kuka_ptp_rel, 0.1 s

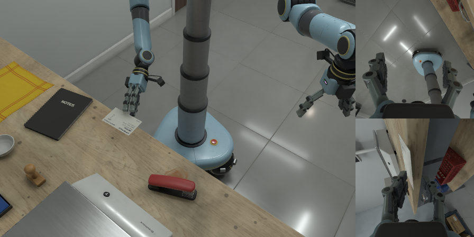R joints -30 -1 93 68 18 36, 351 -302 0, 90 -29 -33, -27 23 -94, 32. L joints 51 0 59 0 -110 0, 613 242 215, 0 0 -100, 0 -100 0, 104. Torso joints 658. Camera 1126 -226 854, -64 8 -76, 12 99 0

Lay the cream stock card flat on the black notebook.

R: PTP_REL {A1 0.54, A2 0.61, A3 -0.04, A4 1.92, A5 -0.21, A6 -1.19}
L: PTP_REL {A1 -0.13, A2 0.08, A3 0.28, A4 0.09, A5 -0.12, A6 -0.03}
